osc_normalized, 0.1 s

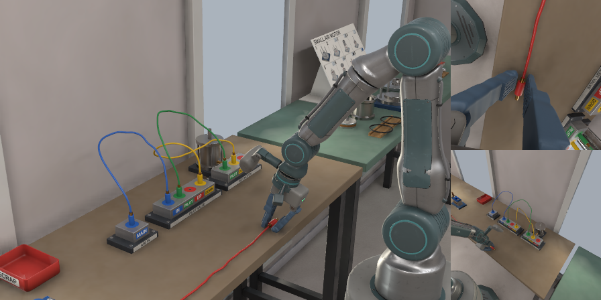R 386 -124 863, 31 -12 -94, 88 -32 34, 17. Camera 169 1268 1664, 21 -90 -39, -97 -23 0

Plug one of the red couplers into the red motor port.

[-0.001, -0.005, -0.007, 0.000, 0.000, 0.000, 0.61]
